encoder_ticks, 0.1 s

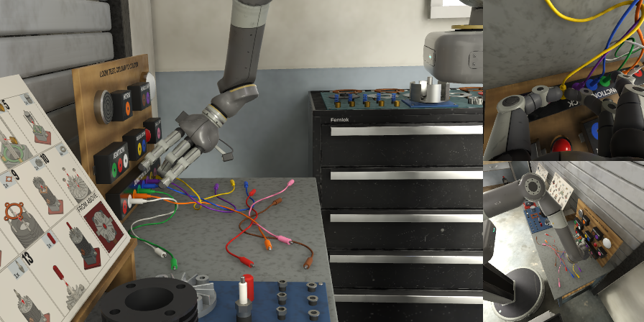R joints -11 74 -36 93 -36 -70 1, 750 -50 66, 60 39 -69, -21 92 33, 2, tips 0 -14 159, 30 95 176, 0 11 161, -30 94 176. Torso joints 904. Base. Camera 275 1131 411, 22 -94 -24, -97 -22 -3
1923,2895,1641,3110,1635,1249,2060,2,0,-14,159,30,95,176,0,11,161,-30,94,176,904,0,0,2048

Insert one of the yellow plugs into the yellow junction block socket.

1924,2898,1641,3101,1631,1253,2066,0,0,9,141,30,95,176,0,-24,131,-30,95,176,904,0,0,2048
